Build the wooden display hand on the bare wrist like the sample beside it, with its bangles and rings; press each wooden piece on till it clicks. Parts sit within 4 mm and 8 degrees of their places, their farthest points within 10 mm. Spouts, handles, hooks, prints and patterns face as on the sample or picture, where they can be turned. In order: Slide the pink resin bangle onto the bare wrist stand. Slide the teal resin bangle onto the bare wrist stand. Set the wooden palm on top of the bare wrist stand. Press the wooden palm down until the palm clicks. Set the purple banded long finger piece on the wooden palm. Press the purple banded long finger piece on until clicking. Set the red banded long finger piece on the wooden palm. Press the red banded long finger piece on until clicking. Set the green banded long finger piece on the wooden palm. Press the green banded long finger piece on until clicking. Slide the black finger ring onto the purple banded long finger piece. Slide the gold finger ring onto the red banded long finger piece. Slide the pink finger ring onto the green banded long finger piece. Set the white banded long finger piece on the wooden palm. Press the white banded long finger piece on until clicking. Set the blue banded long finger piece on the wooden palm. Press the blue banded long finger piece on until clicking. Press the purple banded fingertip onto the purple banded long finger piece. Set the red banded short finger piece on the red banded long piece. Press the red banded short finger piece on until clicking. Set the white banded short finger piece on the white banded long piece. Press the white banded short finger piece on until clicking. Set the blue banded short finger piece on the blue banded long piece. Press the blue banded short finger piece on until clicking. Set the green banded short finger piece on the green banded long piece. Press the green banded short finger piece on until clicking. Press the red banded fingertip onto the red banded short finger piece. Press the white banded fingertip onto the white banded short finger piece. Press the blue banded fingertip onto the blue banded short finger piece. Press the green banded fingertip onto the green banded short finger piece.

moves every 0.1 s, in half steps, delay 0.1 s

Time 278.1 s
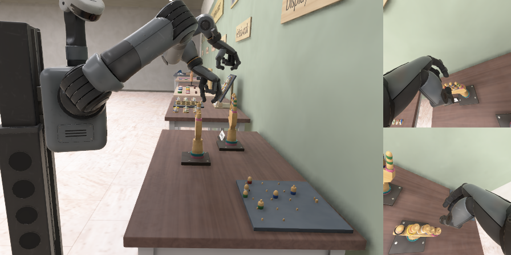C513 R522535527500600500596500471022t517527624i525566625m506565625r487540566e492473443 L541505571500600500406500467014t517475607i526432610m506456575r487460567e441492590

R563546425500484500500e522514420
R560546425500484500500e515516421
R559546427500484500500e514522423
R562550427500482500500e512528424
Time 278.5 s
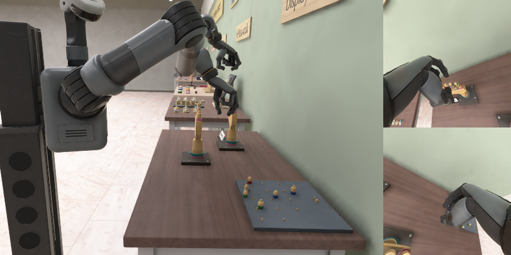C513 R536545511500600500598500483021t517528624i525565625m506565625r487540566e496477426 L541505571500600500406500467014t517475607i526432610m506456575r487460567e441492590

R562550427501482499500e507528428
R560550425501482499500e503530429
R559548427500482500500e500532435
R558550428500482500500e497532441
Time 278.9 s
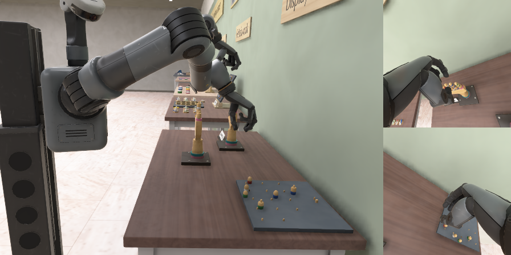C513 R550556495500600500600500497021t517528624i525565625m506565625r487540566e497484411 L541506571500600500406500467014t517475607i526432610m506456575r487460567e441492590

R561550428501482499500e495532444
R562550427501482499500e494530451
R562550427499482499500
R561550428499482499500
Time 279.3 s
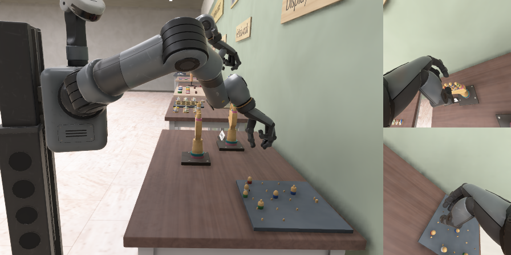C513 R563567479500600499599500511021t517528624i525565625m506565625r487540566e496490400 L541506571500600500406500467014t517475607i526432610m506456575r487460567e441492590

R559550429501484499500
R559550429501486499500
R558548431501486499500e499522486
R554546435501488499500e503518494
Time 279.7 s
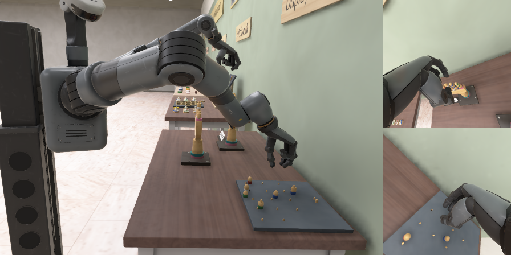C513 R577578464500600500597500523021t517528624i525565625m506565625r487540566e495497395 L541506571500600500406500467014t517475607i526432610m506456575r487460567e441492590

R543536450501490499500
R531526463500494500500
R516512479
R505504494
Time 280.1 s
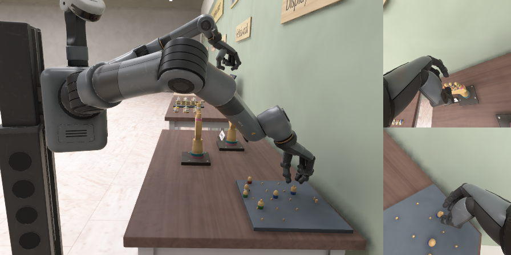C513 R584584455500600500596500528021t517528624i525565625m506565625r487540566e496500395 L541506571500600500406500467014t517475607i526432610m506456575r487460567e441492590

R500500500
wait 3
R499498501
hold
hold
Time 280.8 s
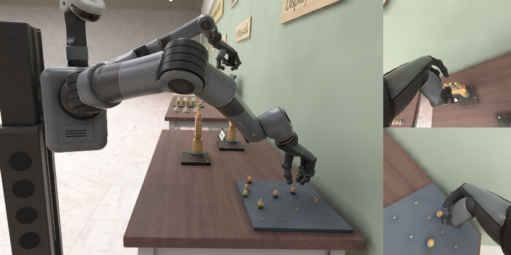C513 R584584455500600500596500528021t517528624i525565625m506565625r487540566e496500395 L541506571500600500406500467014t517475607i526432610m506456575r487460567e441492590

hold
R499508504500498500500
R497518506
R497524506
R497524503t500503500i500496500m500497500
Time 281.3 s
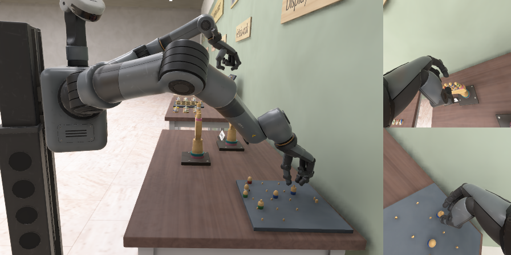C513 R584587456500600500596500529021t517528624i525565625m506565625r487540566e497501395 L541506571500600500406500467014t517475607i526432610m506456575r487460567e441492590

R499522501t500505500i499493500m500495500
R500522500t500505500m500495500
R501516499t500505500i499493500m500494500
R500510500t500505500i499493500m500494500
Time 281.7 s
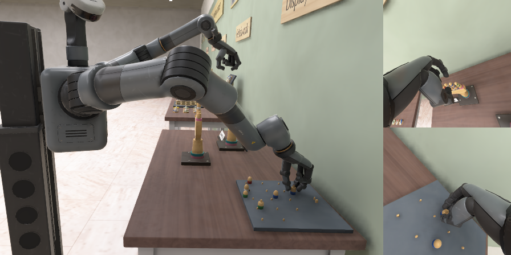C513 R583592457500600500596500529011t517532624i525559625m506560625r487540566e498504396 L541506571500600500406500467014t517475607i526432610m506456575r487460567e441492590

Rt500501499i500497499m500499499
R499506499500500500500t501505498i500497498m500499498
Rt501510497i500496498m500497498r500500497
Rt501511497i500495498
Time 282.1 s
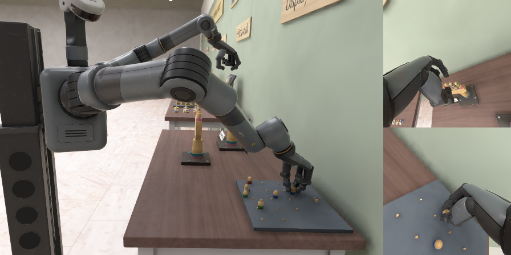C513 R583592457501600500596499529009t517532623i524557625m506559624r487540566e498504396 L541506571500600500406500467014t517475607i526432610m506456575r487460567e441492590

Rm500496499r500500497
R500502500t501509498r500500497
R500498500r500500497
R499490501
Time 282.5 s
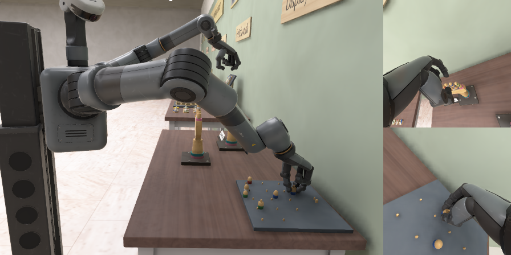C513 R584592457500600500596500529008t517533623i524556625m506559624r487540562e498504396 L541506571500600500406500467014t517475607i526432610m506456575r487460567e441492590

R496470504500502500500r500500497
R489450509500504500500e490470496
R474434525500506500500e487462496
R459428544500510500500r500501498e487464496
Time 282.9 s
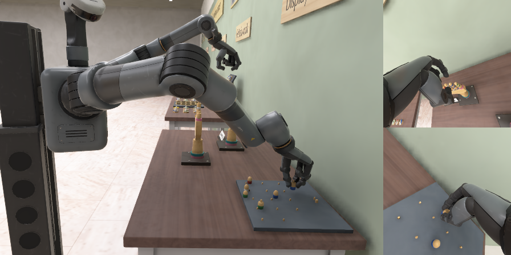C513 R582584458501600500596499527008t517533624i524557625m506559625r487540559e496499394 L541506571500600500406500467014t517475607i526432610m506456575r487460567e441492590

R449430556500512500500e489466500
R442436563499512501500e493470507
R436442566499512501500r500501499e496470516
R435446568499512501500e498468520
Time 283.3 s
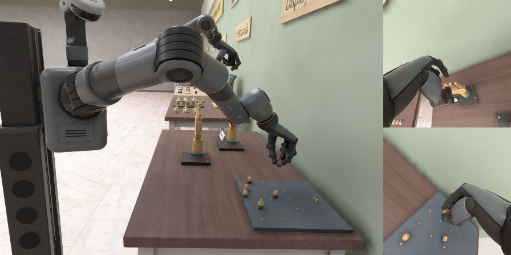C513 R570569471501600500598499518008t517533624i524557625m506559625r487541557e494492396 L541506571500600500406500467014t517475607i526432610m506456575r487460567e441492590

R435450571500514503500e503470530
R435452571501514501500e504470537
R434454572500514500500
R432454571499514501500
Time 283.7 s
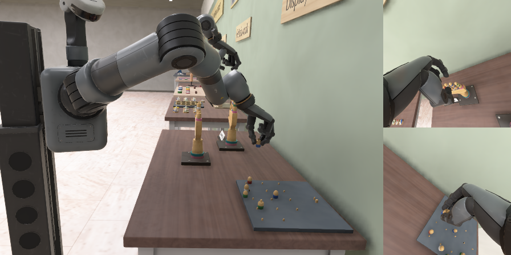C513 R555558486501600500600499507008t517533624i524557625m506559625r487542557e495485403 L541506571500600500406500467014t517475607i526432610m506456575r487460567e441492590

R432456571499514501500
R434456572500514500500e503466562
R432458574499514501500e497464568
R430460574499514501500e496470572
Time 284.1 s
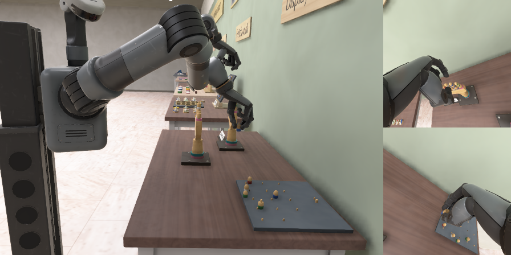C513 R540549501501600500600499496008t517533624i524557625m506559625r487542557e495478416 L541506571500600500406500467014t517475607i526432610m506456575r487460567e441492590

R430462574500514500500e493474572
R432462574500514500500e491474575
R431464572499512501500e486476577
R430466574500510503500e481480577
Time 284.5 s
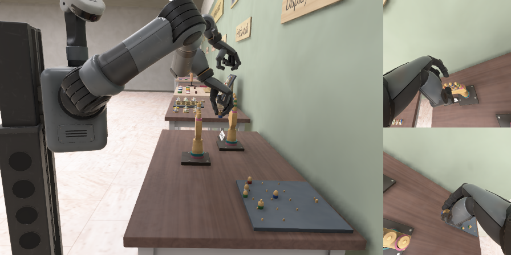C513 R525540517501600500599499485008t517533624i524557625m506559625r487542557e493472433 L541505571500600500406500467014t517475607i526432610m506456575r487460567e441492590

R432472571500510500500e479486576
R439482564500510500500e479490570
R454498547
R472512528500504500500
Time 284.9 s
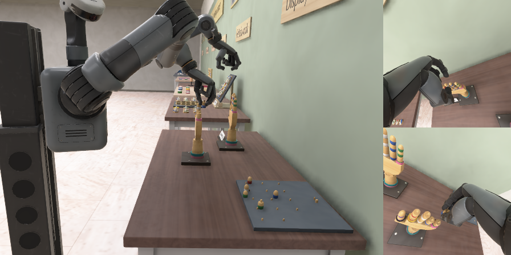C513 R511535532500600500598500478008t517533624i524557625m506559625r487542557e488470448 L541506571500600500406500467014t517475607i526432610m506456575r487460567e441492590

R488510513
R497504503
hold
hold
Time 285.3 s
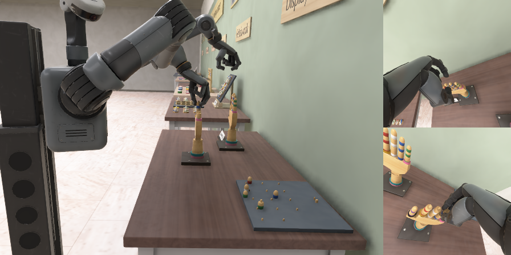C513 R508537535501600499597499477008t517533624i524557625m506559625r487542557e488471450 L541506571500600500406500467014t517475607i526432610m506456575r487460567e441492590

Rt502511497m500495498r500501500
R504502501t502512496i499493497m500494497
R507504501t502513496
R504506501
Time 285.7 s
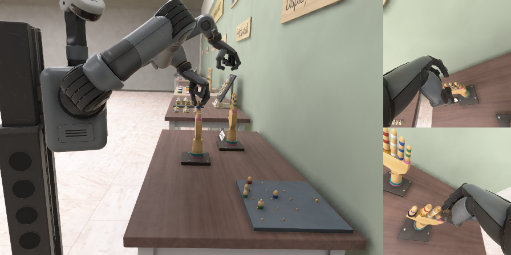C513 R509538535500600500597499477007t517534623i524557625m506559624r486543557e488471450 L541506571500600500406500467014t517475607i526432610m506456575r487460567e441492590

R500506500
R499508499
R499508499
hold
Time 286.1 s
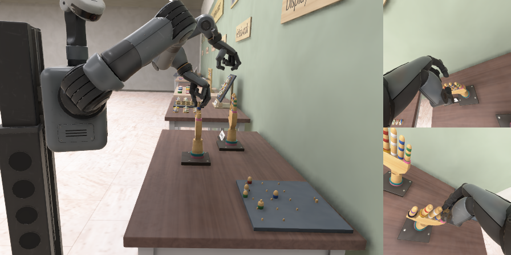C513 R509539535500600499597499477007t517534623i524557625m506558624r486543557e489472450 L541506571500600500406500467014t517475607i526432610m506456575r487460567e441492590

hold
hold
R500500500t501506498i500497499m500497499
Rt500499500i500499500m500499500
Ri500501500m500501500
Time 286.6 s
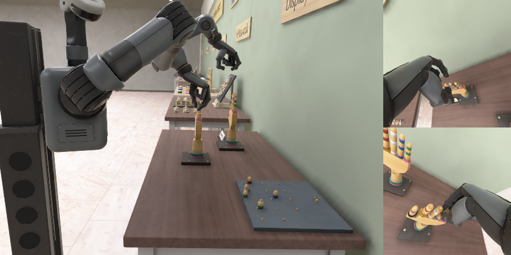C513 R509540535500600500597499477008t517533623i524557625m506559624r486543557e489472451 L541506571500600500406500467014t517475607i526432610m506456575r487460567e441492590

Rt500499500i500502500m500502500
R500500500t500499500i500503500m500503500
Rt500498500
Rm500502500
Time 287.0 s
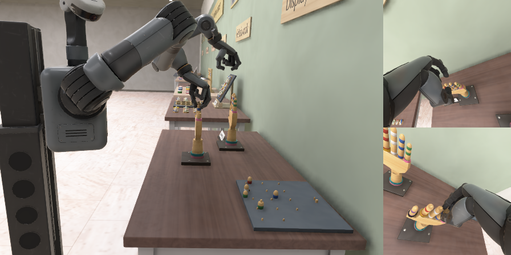C513 R509540535500600500597499477012t517531624i525559625m506561625r486543557e489472451 L541506571500600500406500467014t517475607i526432610m506456575r487460567e441492590

Rt500499500i500503500m500501500r500499503
R500494500t500498500i501505500m500503500r500498506
R500480500m500503500r500497507
R503468497501500501500r500499506
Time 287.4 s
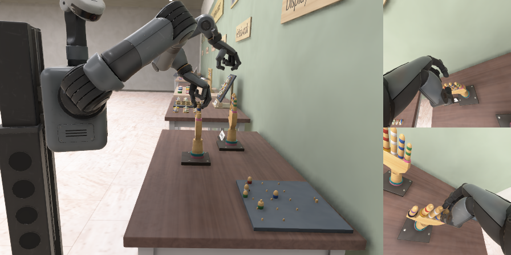C513 R509539535500600499597499477017t517530624i525563625m506563625r487541561e488471450 L541506571500600500406500467014t517475607i526432610m506456575r487460567e441492590

R508466494r500500504
R517476491
R525490488
R522502491r500500501
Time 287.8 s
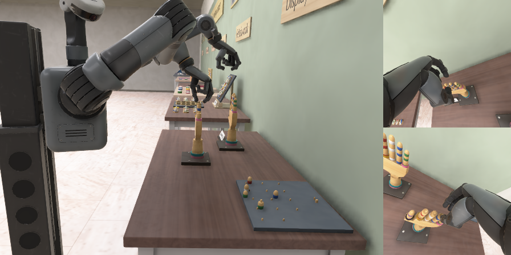C513 R511533533500600500597500477020t517529624i525565625m506565625r487541566e489470447 L541506571500600500406500467014t517475607i526432610m506456575r487460567e441492590

R508508497
R497512500
R496514502
R499518501e499500501
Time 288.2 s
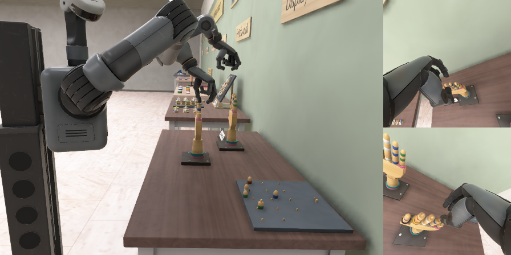C513 R513534533500600500597500477020t517529624i525565625m506565625r487541567e490471447 L541506571500600500406500467014t517475607i526432610m506456575r487460567e441492590

R500526500
R499528499
R501526499t501498501
R504526498t501496501
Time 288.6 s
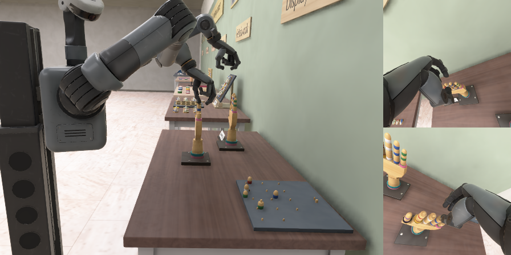C513 R512535533500600501597500477018t516531623i525565625m506565625r487541567e489471447 L540505570500600500406500467014t517475607i526432610m506456575r487460567e441492590

hold
Rt501496502
R503516500t501495502
R503500500
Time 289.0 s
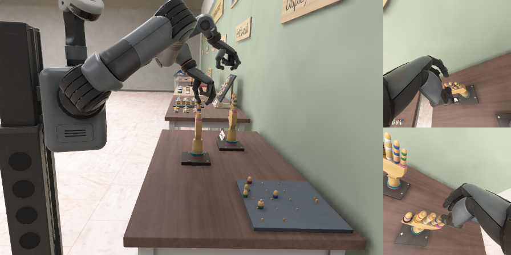C513 R513535533500600501597501477018t517530623i525565625m506565625r487541567e489471447 L540505570500600500406500467014t517475607i526432610m506456575r487460567e441492590

R505488494
R507478487t500496501
R510484468501502499500t499500500
R516506444501506499500t500502499
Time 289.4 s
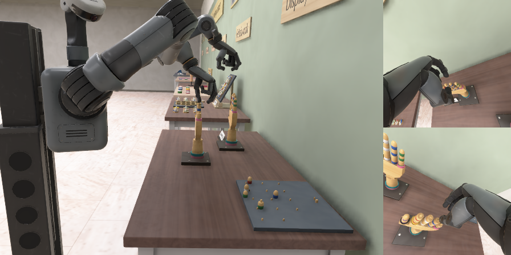C513 R514532531500600500597500477023t517525625i525565625m506565625r487541567e489470443 L541506571500600500406500467014t517475607i526432610m506456575r487460567e441492590

R526526424500508500500t500503499e510500439
R533538414500508500500e510504430
R534544409500510500500e510510427
R533546411499510501500e508514429
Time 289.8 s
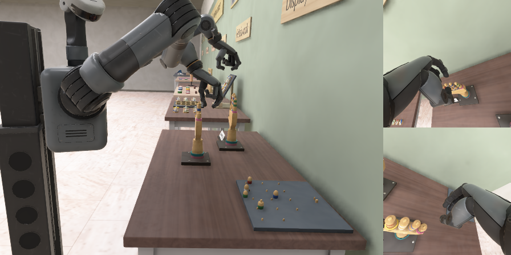C513 R520538514500600501596500471021t517528624i525565625m506565625r487541567e492471428 L541506571500600500406500467014t517475607i526432610m506456575r487460567e441492590

R531546409497510500500e505518432
R530548411499510499500e504520433
R532550412500512500500e500522435
R532550412500512500500e497524438
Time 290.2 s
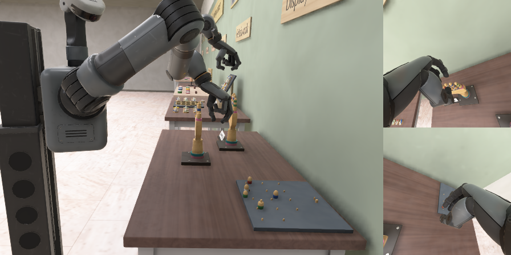C513 R528548494500600501593500464020t517528624i525565625m506565625r487541567e493475413 L541505571500600500406500467014t517475607i526432610m506456575r487460567e441492590

R532550412500510500500e494526438
R532550412499512501500e492526441
R530550411499512501500e489528444
R532548412499510499500e486528444
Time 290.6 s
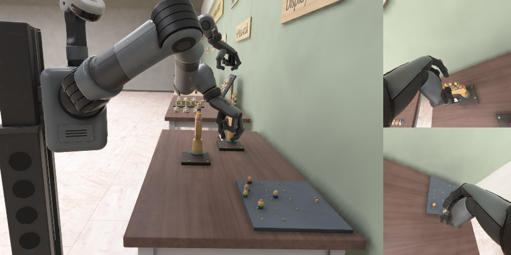C513 R535560475499600501590501456020t517528624i525565625m506565625r487541567e491481400 L541506571500600500406500467014t517475607i526432610m506456575r487460567e441492590

R532550412499510499500e486528447
R532552412500512500500e484528450
R532552412500512500500e482528454
R532550412499510499500e481528458
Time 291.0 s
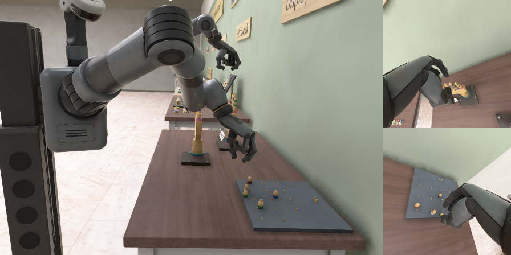C513 R542571455499600501586501448020t517528624i525565625m506565625r487541567e487488388 L541506571500600500406500467014t517475607i526432610m506456575r487460567e441492590

R532548415499508499500
R530548419500508500500e483536463
R525540431501508499500
R519530447
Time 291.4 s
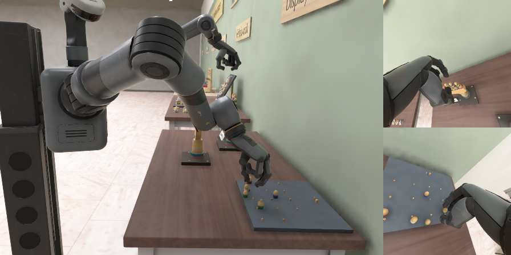C513 R549582437499600500582501443020t517528624i525565625m506565625r487541567e483495380 L541506571500600500406500467014t517475607i526432610m506456575r487460567e441492590

R513518468499502499500
R505508488
hold
hold
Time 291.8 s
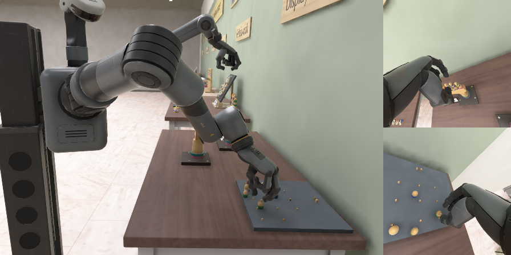C513 R551585432500600500581500442020t517528624i525565625m506565625r487541567e483496379 L541506571500600500406500467014t517475607i526432610m506456575r487460567e441492590

hold
R502508504
R505516507500502500500
R503518506
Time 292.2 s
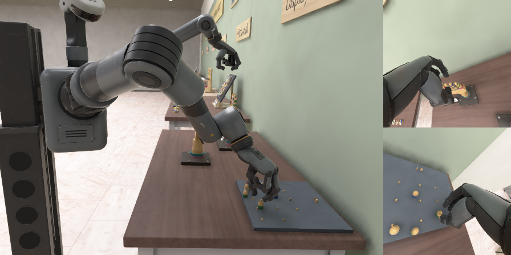C513 R552586432500600500581500441020t517528624i525565625m506565625r487541567e484496380 L541505570500600500406500467014t517475607i526432610m506456575r487460567e441492590

R502516504t500503500i500496500m500497500
R500516503t500505500i499494500m500495500
R500516500i499494500m500495500
R499514499t500504500i499494500m500495500
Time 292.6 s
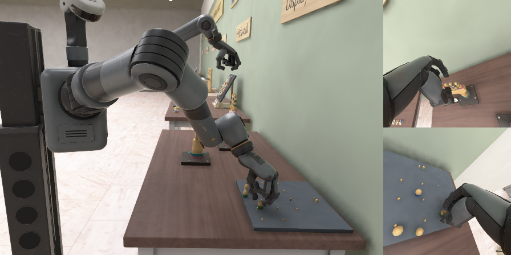C513 R552590433500600500581500441014t517531624i525561625m506562625r487541567e486498382 L541506571500600500406500467014t517475607i526432610m506456575r487460567e441492590

R500508500t500504500i499494500m500495500
R500504500t500499500i500499500m500495500
Rt500502499i500497499m500499499
Rt500507498i500496498m500498498r500500499
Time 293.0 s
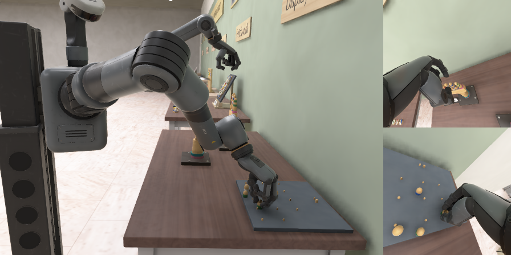C513 R552591433500600500581500441009t517532624i524558626m506558625r487541567e486498382 L541505571500600500406500467014t517475607i526432610m506456575r487460567e441492590

Rt501511497i500494498m500497498r500500497
hold
Rr500500497
R499496499r500500497
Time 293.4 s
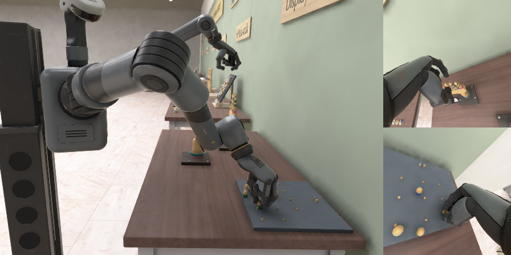C513 R552591433500600500581500441007t517534623i524557625m506558624r487541564e486498382 L541506571500600500406500467014t517475607i526432610m506456575r487460567e441492590

R499488499
R499470504r500500497
R493452513500498500500
R484438532500496500500r500500497
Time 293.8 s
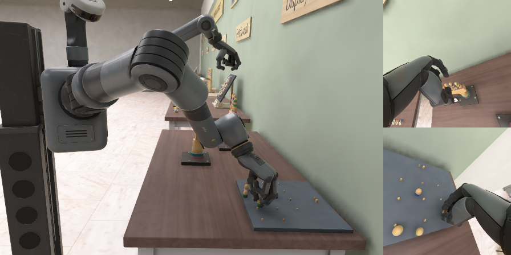C513 R552587434500600500581500441007t517534623i524557625m506558625r487541561e484496381 L541506571500600500406500467014t517475607i526432610m506456575r487460567e441492590

R477430552500496500500e498474509
R470432568500494500500e505468521
R468438576499494501500r500501498
R464444581500494503500
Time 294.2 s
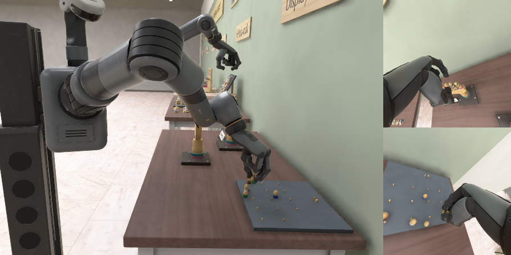C513 R546572445501600500583500444007t517534623i524557625m506558625r487541558e485490384 L541506571500600500406500467014t517475607i526432610m506456575r487460567e441492590

R464446584501492501500
R464450584500492500500r500501499e519468547
R463452585500494500500
R461454587500494500500
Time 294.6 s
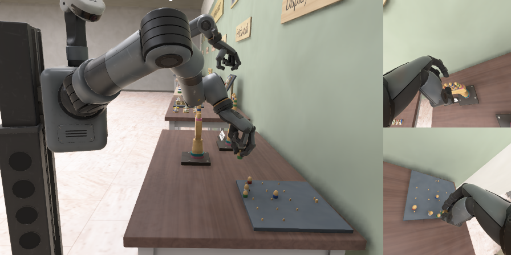C513 R538561464500600500586500449007t517534623i524557625m506558625r487542557e489484394 L541506570500600500406500467014t517475607i526432610m506456575r487460567e441492590

R461456587499492501500
R463456588500492500500e514470564
R463458588501492501500e510470569
R460460588501492501500e509474570
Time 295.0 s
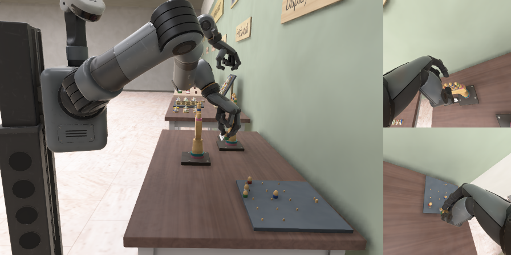C513 R529551483500600500589500454007t517534623i524557625m506558625r486542556e493478409 L541506571500600500406500467014t517475607i526432610m506456575r487460567e441492590

R459462590500492500500e506478573
R461464589500492500500e503480576
R461464589500494500500e498482577
R460464591501494501500e494484578
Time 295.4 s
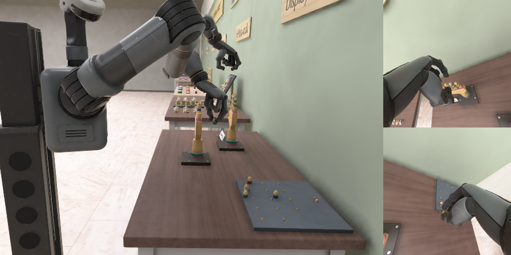C513 R520543503500600500591500459007t517534623i524557625m506558625r486542556e493473426 L541506571500600500406500467014t517475607i526432610m506456575r487460567e441492590

R459468590501494501500
R460474585500494500500
R464482578500494500500
R476498556
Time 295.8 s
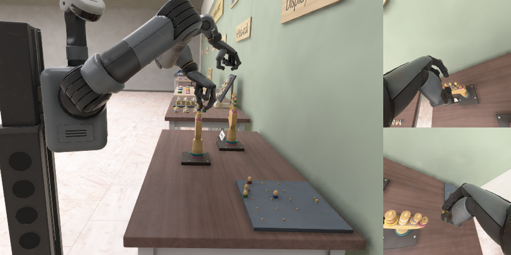C513 R511537522500600500593500463007t517534623i524557625m506558625r486542556e491472443 L541506571500600500406500467014t517475607i526432610m506456575r487460567e441492590

R485514535
R493512513
R499504501
hold
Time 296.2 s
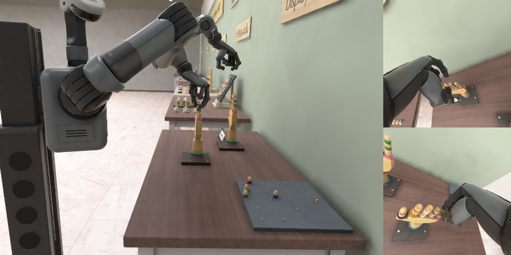C513 R508538529500600500593500463007t517534623i524557625m506558625r486542556e490473447 L541506571500600500406500467014t517475607i526432610m506456575r487460567e441492590

R500500500501498499500
hold
hold
Rt502511497i499493498m500496498
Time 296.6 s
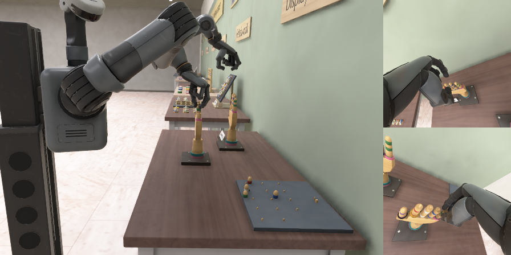C513 R508538529500600500593500464007t517534623i524557625m506558625r486542556e491473447 L541506571500600500406500467014t517475607i526432610m506456575r487460567e441492590

R501502499t503512496i499492497m500495497
R503504500t503513496
R503506500i499492497m500494498
R500508500m500495498
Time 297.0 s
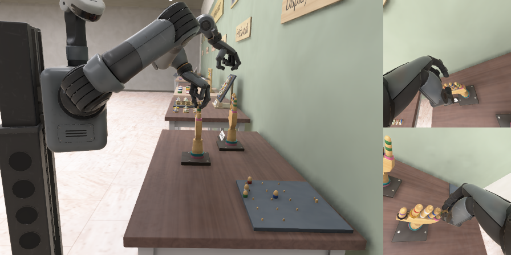C513 R509539529500600500593500464006t518534623i524557625m506557624r486542556e491473447 L541506571500600500406500467014t517475607i526432610m506456575r487460567e441492590

R500508500
R500508500
hold
R499502499
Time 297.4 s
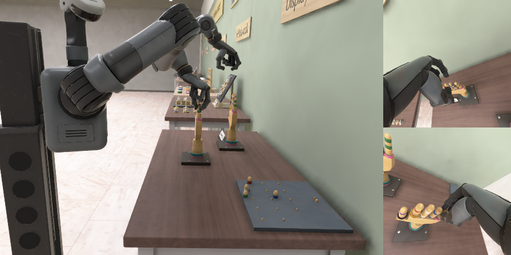C513 R509540529500600500593500464006t518534623i524557625m506557624r486542556e491474447 L541506571500600500406500467014t517475607i526432610m506456575r487460567e441492590

hold
hold
Rt501510497i500494498m500497499
Rt500504499i500498499m500499499
